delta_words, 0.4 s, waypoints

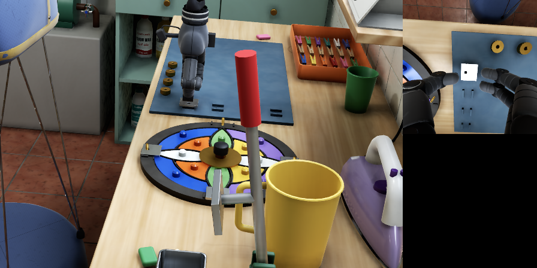R 16 640 1443, 0 100 0, 7 0 100, 41, tips 0 -33 159, 15 31 160, -15 31 160. Base. Camera 1522, 3 46 89, 100 -7 0

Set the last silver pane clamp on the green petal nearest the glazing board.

R right 1 down 21 near 1 open 1t500500500i500499500m500499500 B500500500
